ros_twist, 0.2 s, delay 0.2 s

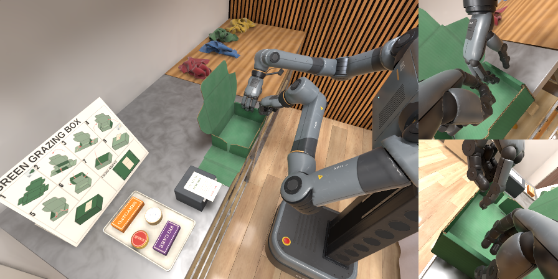R 540 -155 885, 1 0 -100, 4 100 0, 28, tips 17 25 124, 26 69 125, 6 69 125, -15 69 121. L 446 -73 925, 0 1 -100, -96 29 0, 0, tips 35 -77 95, 28 -95 125, 6 -41 64, -13 -37 60. Base. Camera 356 658 1555, 30 -59 -75, -89 -45 -1

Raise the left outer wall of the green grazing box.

right_twist: {linear: {x: -0.033, y: 0.033, z: 0.012}, angular: {x: -0.01, y: 0.00, z: -0.69}}
right_gripper: {position: 0.028}
right_thumb: {thumb_x: 0.000, thumb_y: 0.000, thumb_z: 0.000}
right_index: {index_x: 0.000, index_y: 0.000, index_z: 0.000}
right_middle: {middle_x: 0.000, middle_y: 0.000, middle_z: 0.000}
right_ring: {ring_x: 0.000, ring_y: 0.000, ring_z: 0.000}
left_twist: {linear: {x: 0.064, y: 0.235, z: 0.013}, angular: {x: 0.10, y: 0.16, z: -0.58}}
left_gripper: {position: 0.000}
left_thumb: {thumb_x: 0.000, thumb_y: 0.000, thumb_z: 0.000}
left_index: {index_x: 0.003, index_y: -0.014, index_z: -0.007}
left_middle: {middle_x: 0.000, middle_y: 0.000, middle_z: 0.000}
left_ring: {ring_x: 0.000, ring_y: 0.000, ring_z: 0.000}
cmd_vel: {linear: {x: 0.000, y: 0.000}, angular: {z: 0.00}}
